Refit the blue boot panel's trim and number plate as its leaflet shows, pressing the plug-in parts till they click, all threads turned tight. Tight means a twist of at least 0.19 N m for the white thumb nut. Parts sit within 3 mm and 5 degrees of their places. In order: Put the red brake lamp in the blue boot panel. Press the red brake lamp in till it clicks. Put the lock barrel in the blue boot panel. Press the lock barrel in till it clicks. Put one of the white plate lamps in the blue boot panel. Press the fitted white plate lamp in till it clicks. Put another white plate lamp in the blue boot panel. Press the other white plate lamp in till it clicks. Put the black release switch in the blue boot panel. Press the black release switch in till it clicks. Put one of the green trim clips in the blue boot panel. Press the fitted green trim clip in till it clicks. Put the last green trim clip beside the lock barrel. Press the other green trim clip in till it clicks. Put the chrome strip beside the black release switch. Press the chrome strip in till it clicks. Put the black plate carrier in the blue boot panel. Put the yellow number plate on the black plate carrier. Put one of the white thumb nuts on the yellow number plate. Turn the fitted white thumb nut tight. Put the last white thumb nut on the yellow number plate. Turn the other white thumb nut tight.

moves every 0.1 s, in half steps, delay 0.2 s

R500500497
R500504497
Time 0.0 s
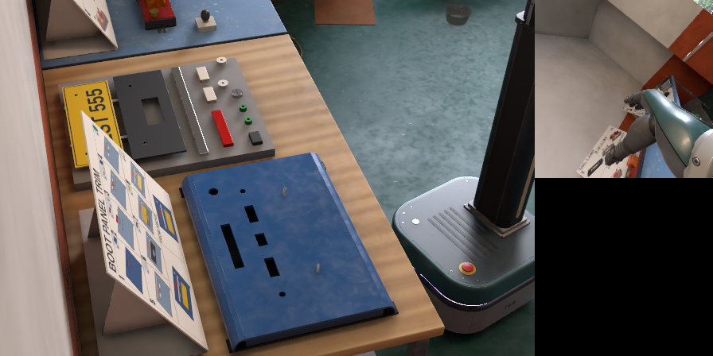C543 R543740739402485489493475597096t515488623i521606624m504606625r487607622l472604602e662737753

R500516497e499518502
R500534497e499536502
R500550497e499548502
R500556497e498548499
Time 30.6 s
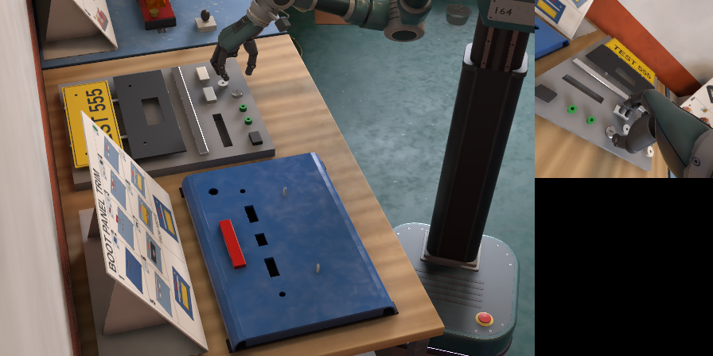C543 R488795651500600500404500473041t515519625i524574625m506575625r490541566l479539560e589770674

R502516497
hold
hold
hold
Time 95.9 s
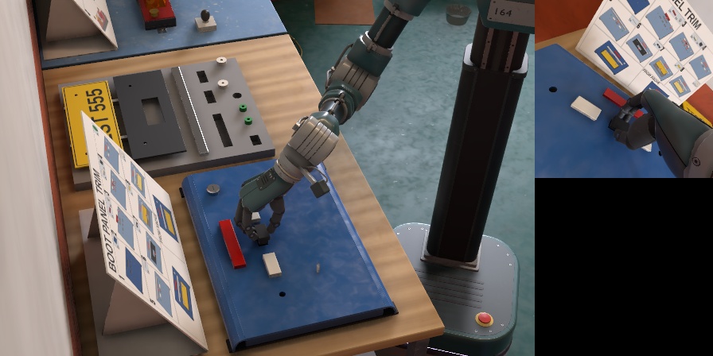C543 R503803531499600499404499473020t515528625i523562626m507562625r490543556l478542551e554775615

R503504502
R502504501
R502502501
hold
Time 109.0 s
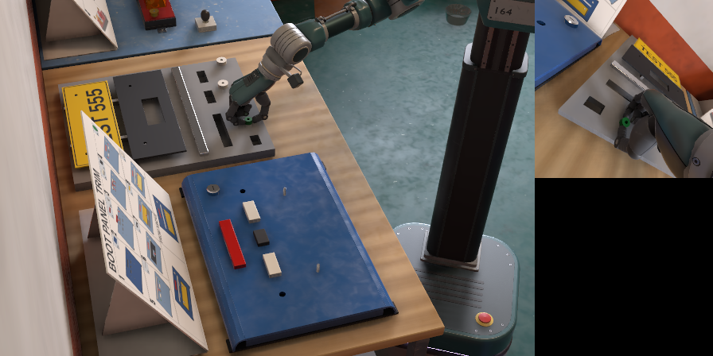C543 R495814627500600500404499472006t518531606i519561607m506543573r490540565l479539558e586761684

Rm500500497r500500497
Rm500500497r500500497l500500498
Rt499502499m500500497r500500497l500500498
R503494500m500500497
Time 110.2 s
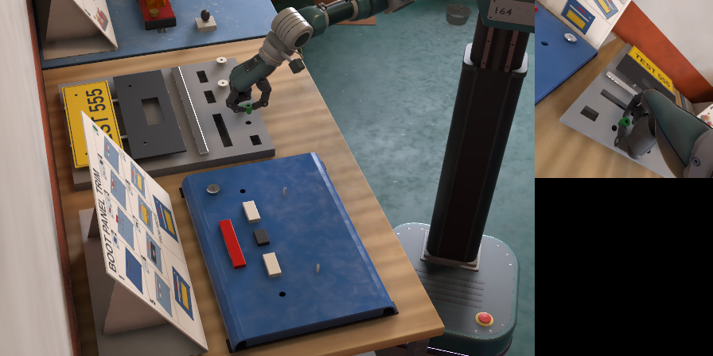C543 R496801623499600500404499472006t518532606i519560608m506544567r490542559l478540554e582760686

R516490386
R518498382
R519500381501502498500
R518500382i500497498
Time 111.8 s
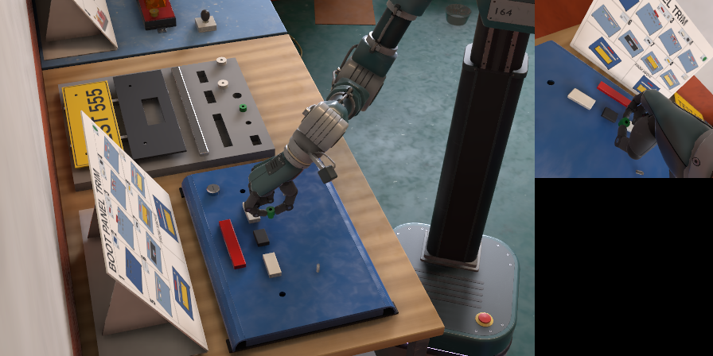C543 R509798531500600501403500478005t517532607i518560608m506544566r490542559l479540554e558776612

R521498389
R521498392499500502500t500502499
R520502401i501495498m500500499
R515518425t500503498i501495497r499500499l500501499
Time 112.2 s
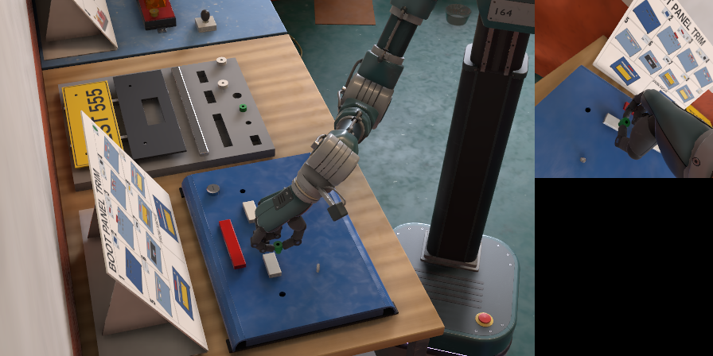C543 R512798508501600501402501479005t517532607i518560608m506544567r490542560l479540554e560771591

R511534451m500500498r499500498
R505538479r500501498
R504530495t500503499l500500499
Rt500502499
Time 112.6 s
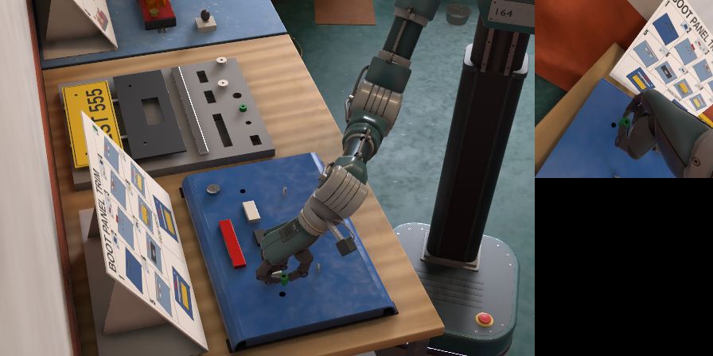C543 R513804496500600501402500479005t517532606i518560608m506544566r490542558l478541553e562766582

R503506502t500501499i501496498
Rm500500501r500499501l501500501
Rm500500502r500499502l501500502
hold
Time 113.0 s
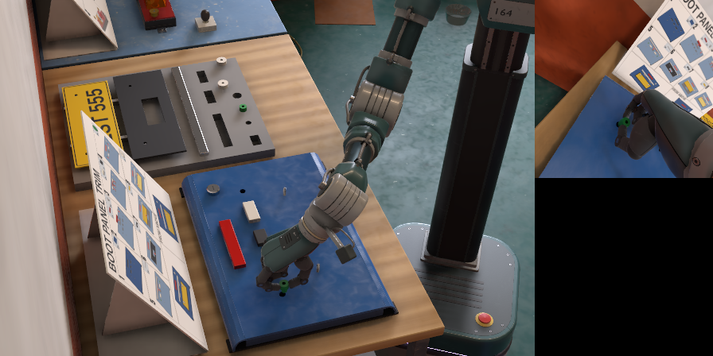C543 R514806496500600500402500479005t517532606i518560608m506544566r490542558l478541553e563766582

hold
R500498503
hold
R501496506
R501496506
hold
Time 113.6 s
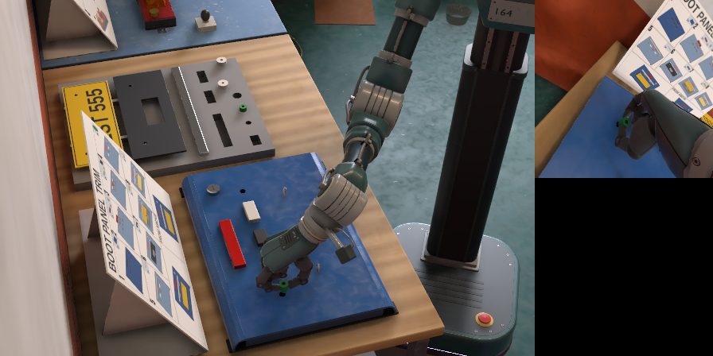C543 R513806497500600500402500479005t517532606i518560608m506544567r490542560l479541554e562766582

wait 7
R504498501
hold
hold
hold
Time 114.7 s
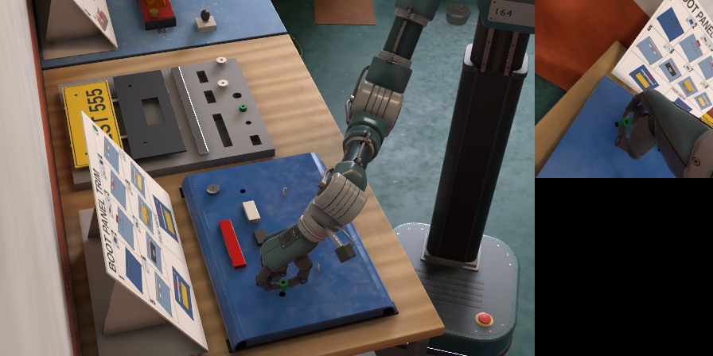C543 R513806497500600500402500479005t517532606i518560608m506544567r490542560l479541554e562767583

R502504501501500506500
R500510500502500511500
R502512501503500510500
R502508501501500506500
hold
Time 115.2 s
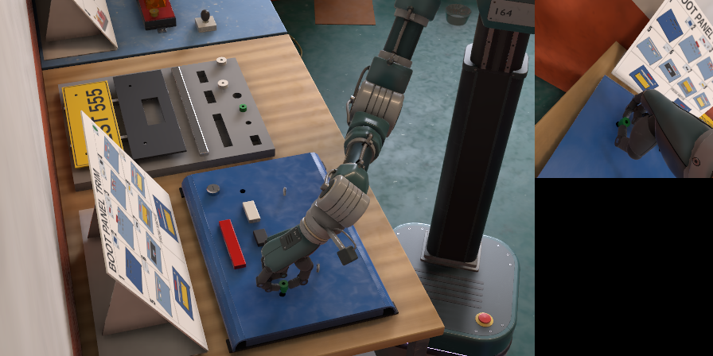C543 R513807497497600501402497479005t517532606i518560608m506544567r490542560l479541554e563767583

hold
R502500501
hold
hold
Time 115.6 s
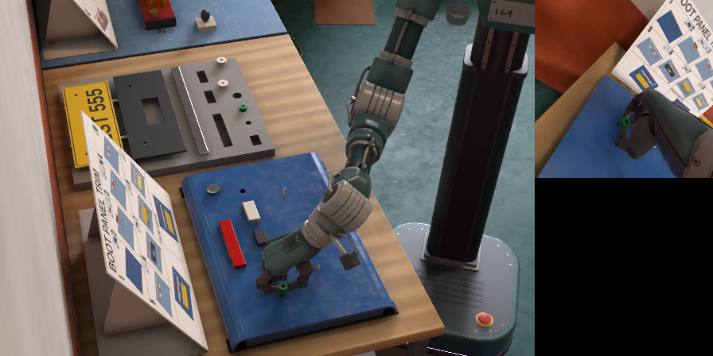C543 R513808497494600501402495479005t517532606i518560608m506544567r490542560l479541554e563767583

hold
hold
R500498503
R500500503
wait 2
R502500501
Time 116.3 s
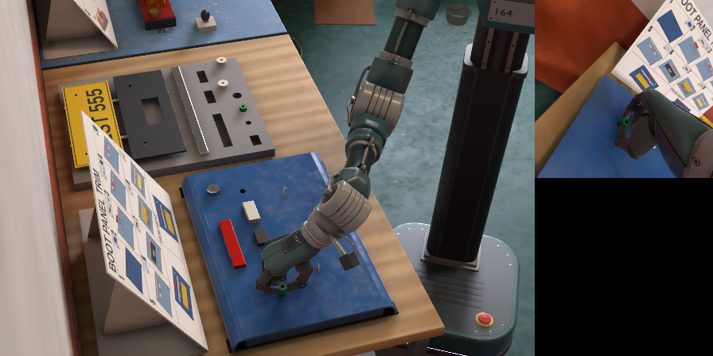C543 R513808497494600501402495479005t517532606i518560608m506544567r490542560l479541554e563767583

R502502501e491496499
R502502501
R500502503
R503502502
R503504502
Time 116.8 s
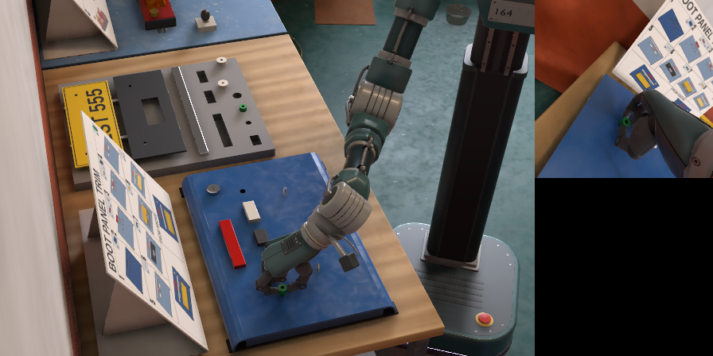C543 R512809497494600501402495479005t517532606i518560608m506544567r490542560l479541554e562767583

hold
hold
hold
hold
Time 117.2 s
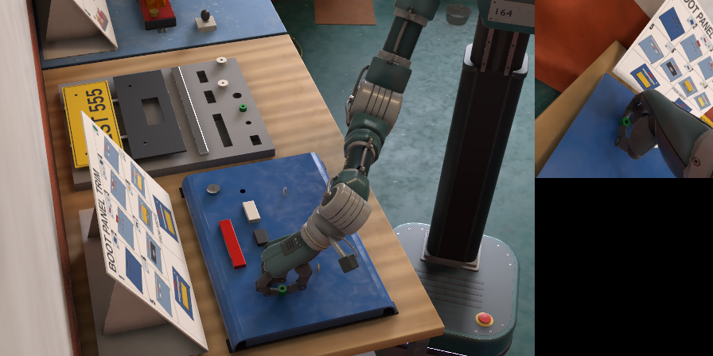C543 R513810497494600501402495479005t517532606i518560608m506544567r490542560l479541554e562767583

hold
R502502501
R502506501
hold
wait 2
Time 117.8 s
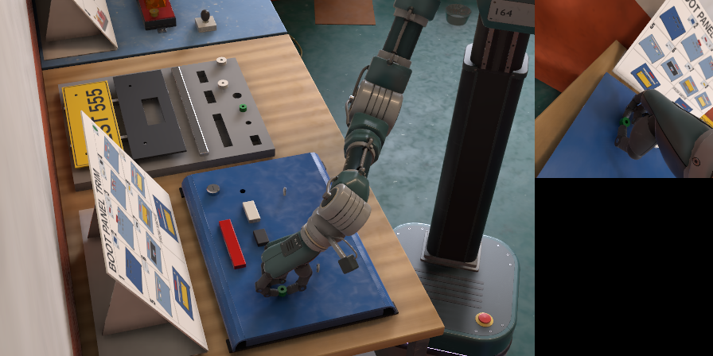C543 R513811497494600501402495479005t517532606i518560608m506544567r490542560l479541554e562767583

Rt500501500i500498499
Rt499500500i500499500
Rt500499500i500501500
Rt500498500i500502500
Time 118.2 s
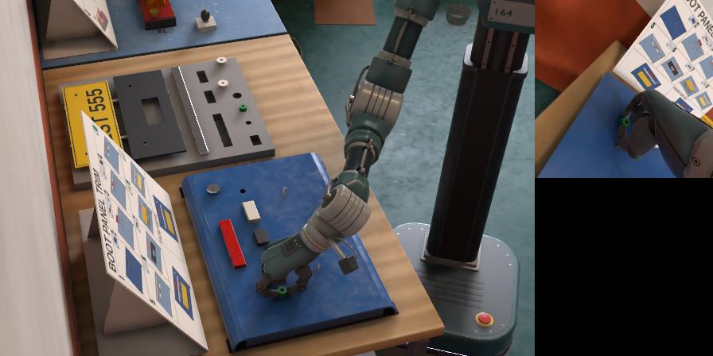C543 R513811497494600501402495479005t517532607i518560608m506544567r490542560l479541554e562767583

Rt500497500i500503499
Rt500496501i500503500
Rt500497500i500504500m500500501r500500501l500500501
Ri499503500m500500504r500500502l500499502
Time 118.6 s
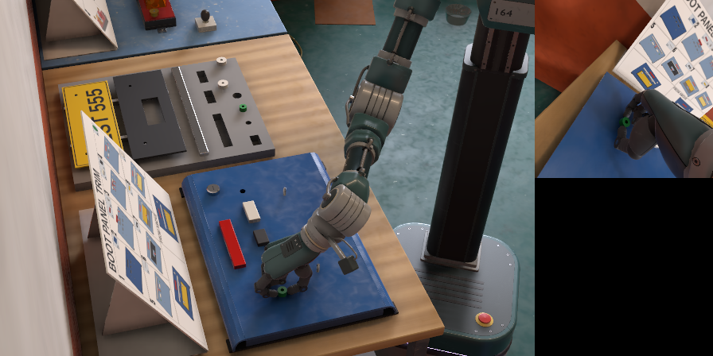C543 R512811497494600501402495479010t517529607i518563608m506544567r490542560l479541554e562767583

Rt500500499m500499505l500498503
Rm500500504r500500502
R503494502m500500503r500500502l500499502
R503488502l500500502
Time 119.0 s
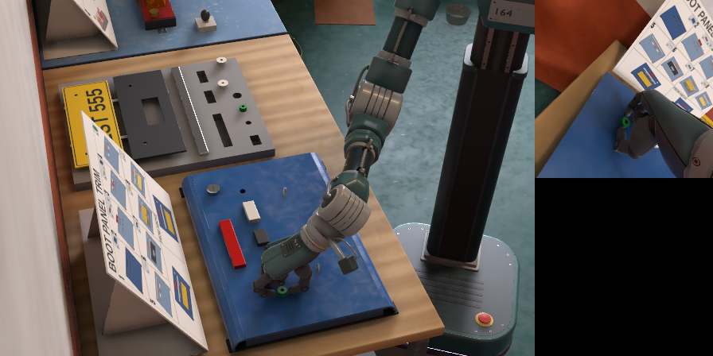C543 R512811497494600501402495479013t517527606i517567608m506543572r490541562l479539557e562767583

R502482501r499500502
R502480501
R502482501
Rr500499501
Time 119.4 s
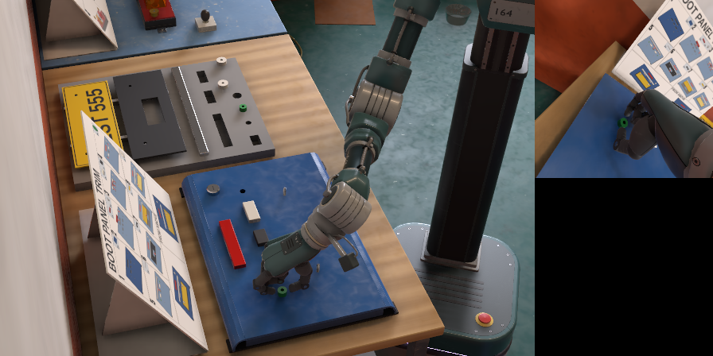C543 R512809497494600501402495479013t517527606i517567608m506544574r490541564l478539559e562767583

hold
hold
R503498502t500503500i500497500r500500501
R505498504t501505500i501495500
Ri501495500
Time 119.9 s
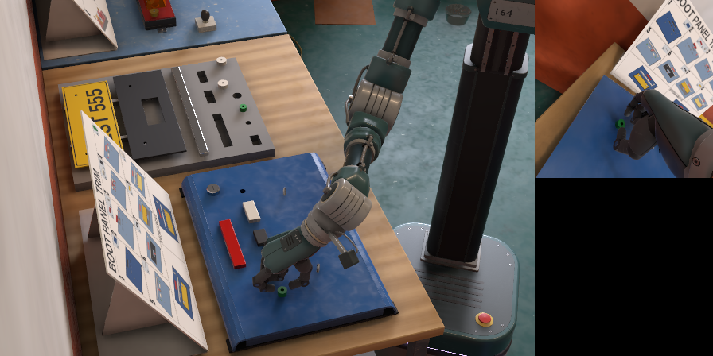C543 R512807497494600501402495479013t517527606i517567608m506544574r490540565l478539559e562767583

Rt500503500i500495500
Ri501495500
Rt500501500i501495500
R503504502t500502500i501495500
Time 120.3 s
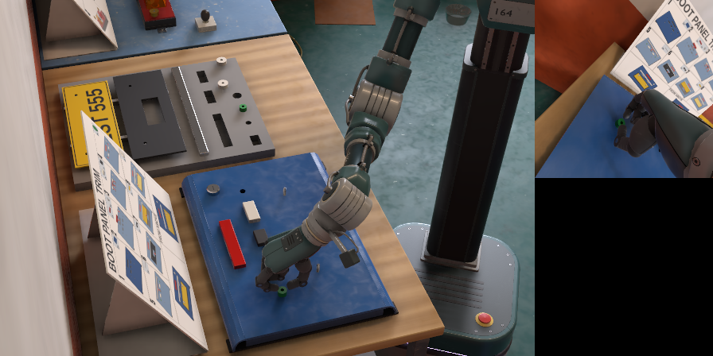C543 R513807497494600501402495479005t518532606i518561608m506544574r490541566l478539559e562767583

R503510502t500503500i500495500
R503516502t500504500i500495500
R502516501i500496500
R503522502t500503500
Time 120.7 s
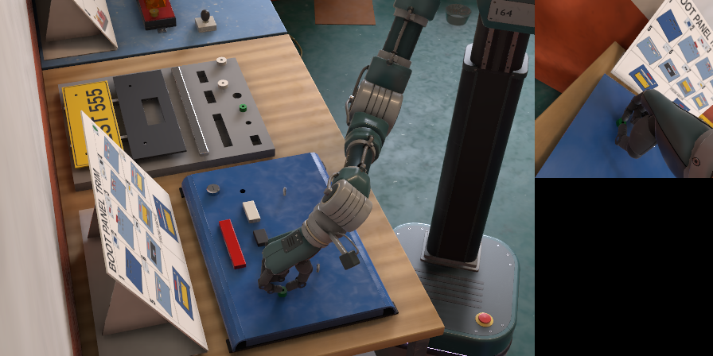C543 R513808497494600501402494479000t517536606i519554607m506544574r490541566l478539559e562767583

R503526502t500503501
R504526505
hold
Rt500503501
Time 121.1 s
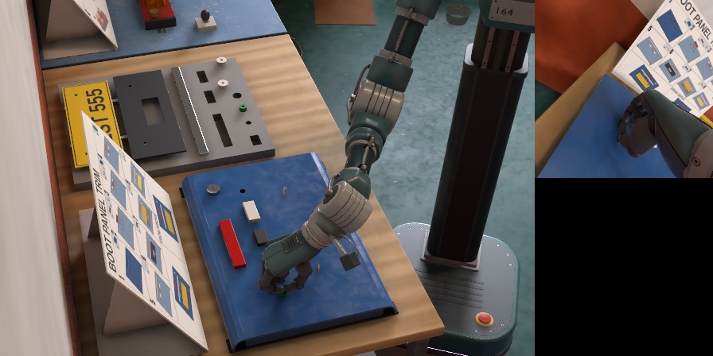C543 R513809497494600500402494479000t517538605i519551607m506544574r490541566l478539559e562767583

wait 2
R502506504t500493501i498511501
R502486504t500486501i497519501
R502462504t500482502i497523501
R502444504t500489502i498514500
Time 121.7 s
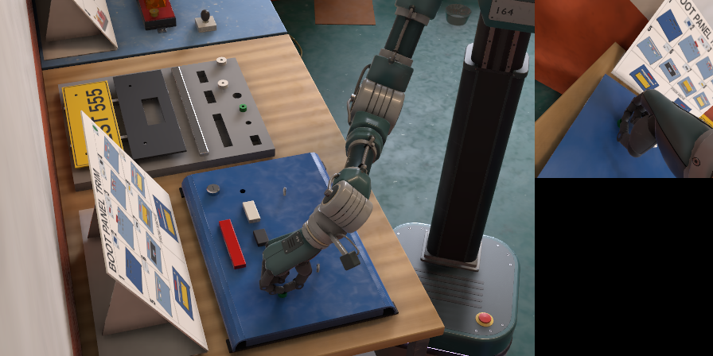C543 R513809497494600500402494479000t517539605i519553606m506544574r490541566l478539559e562767583

R505448504t500497500i500501500
R503466502t500502500i501495501
R502484501
Ri500498500
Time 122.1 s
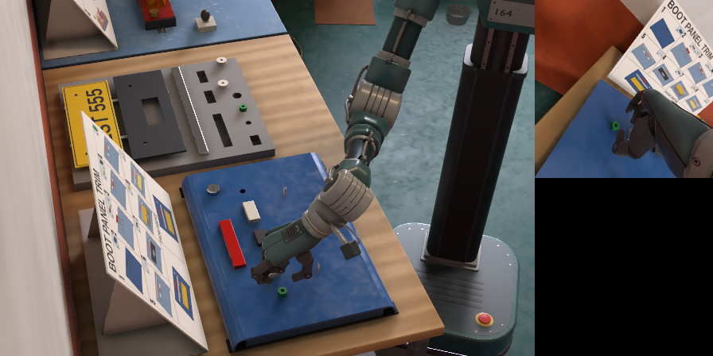C543 R513800497494600501402495479019t517523607i517572607m506544574r490541566l478539559e562766583

hold
hold
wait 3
R503484507
R500472517
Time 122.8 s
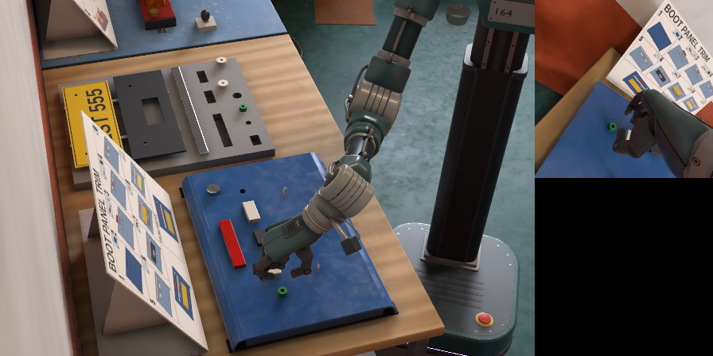C543 R513799497494600501402495479016t517525607i517569608m506544574r490541566l478539559e561766582

R495470538
R493478561
R488488585
R485494600e479530584
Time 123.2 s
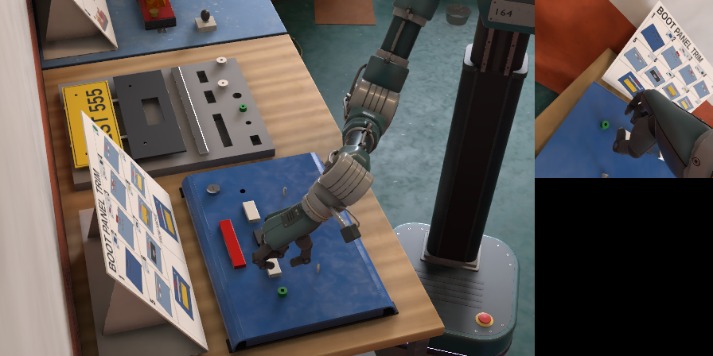C543 R512794504494600501402495479016t517525607i517569608m506544574r490541566l478539559e560769588

R483500609
R484498612
R485500613501498498500
R484498612
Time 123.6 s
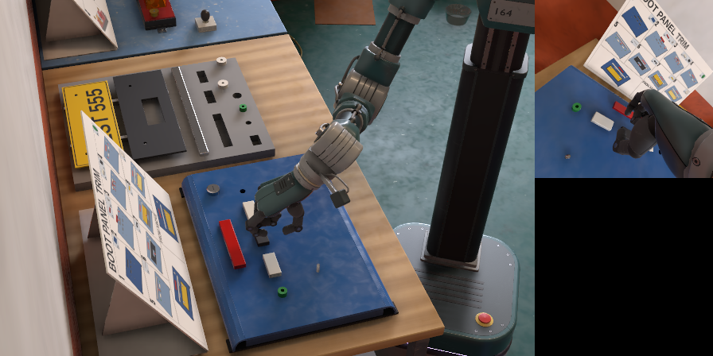C543 R509794522494600501403495478016t517525607i517569608m506544574r490541566l478539559e557774601

R484500612500498497500
R482500613e494502604
R482500613501498498500
R484498612501498498500
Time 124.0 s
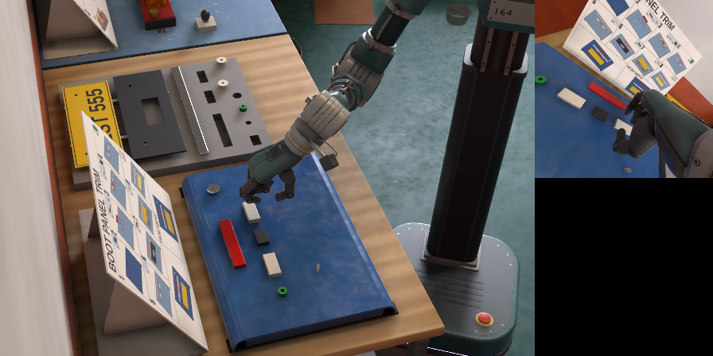C543 R506794547496600500403496477016t517525607i517569608m506544574r490541566l478539559e557777627

R485498613
R485498613501498498500
R484500612500498497500
R484500612e527474599
